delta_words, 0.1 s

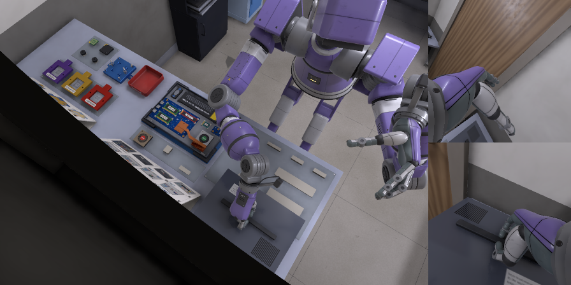R 84 1029 213, 17 97 -17, -58 -4 -81, 4, tips 18 32 107, 19 59 108, 7 45 63, -10 42 56. L 303 587 228, -91 25 -32, -34 -5 94, 96, tips 15 12 123, 21 -106 124, 4 -106 125, -13 -107 122. Base. Camera 1089, -3 90 44, 100 3 0

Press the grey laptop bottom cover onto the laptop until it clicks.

R right 16 up 7 away 31 tipright 1 close 4t500507496i501491495m500500500r500500500 L right 0 B500500500
